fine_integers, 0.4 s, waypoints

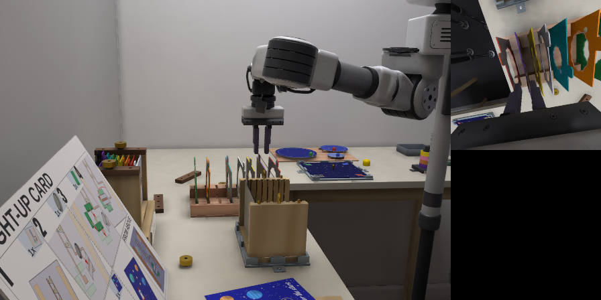R 592 -117 156, 0 0 -100, 96 28 0, 18. Base. Camera 456 1110 454, 19 -95 -24, -98 -19 1
59226,-11712,15607,18775,25146,21,1819,0,0,0

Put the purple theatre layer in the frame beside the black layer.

59293,-11677,13597,18806,25184,-32,1819,-3,2,0
